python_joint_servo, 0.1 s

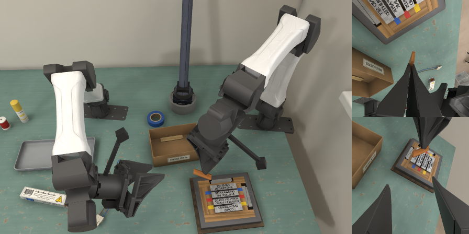R joints 15 36 76 77 31 43, 378 -49 157, -29 81 -51, 65 56 52, 65. L joints 37 -2 108 50 76 -79, 348 86 129, 18 -43 -88, 84 -40 37, 3. Camera 735 34 795, -65 -5 -76, -9 100 1
right.servo_j([0.259, 0.622, 1.322, 1.348, 0.539, 0.754])
right.gripper.move(0.065)
left.servo_j([0.643, -0.035, 1.881, 0.867, 1.330, -1.381])
left.gripper.move(0.003)

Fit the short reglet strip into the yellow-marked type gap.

left.servo_j([0.541, 0.014, 1.849, 0.896, 1.232, -1.300])
left.gripper.move(0.000)
